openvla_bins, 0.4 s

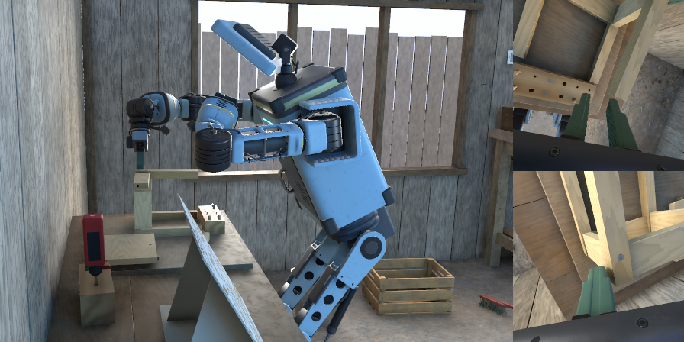R -378 0 2048, 3 99 -14, 15 -15 -98, 0. L -170 -21 1998, -33 85 40, -28 -50 82, 22. Base. Camera 1405, 2 -98 -21

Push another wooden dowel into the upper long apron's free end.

128 128 128 128 128 128 1 147 172 142 81 196 175 52 128 128 128
